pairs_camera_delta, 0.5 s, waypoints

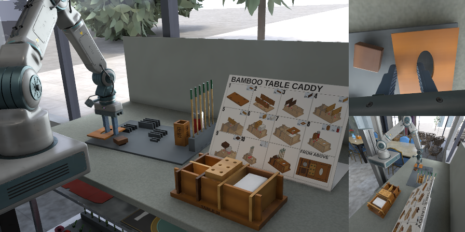R -253 61 1450, 8 94 33, -83 -12 54, 34. Base. Camera 1345, -7 -95 -32

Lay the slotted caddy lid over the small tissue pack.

position x=+51 y=-37 z=-79 rotation rx=+0.2 ry=+0.7 rz=+0.2 grip=-34 | base forward=+0 left=+0 turn_left=+0.0
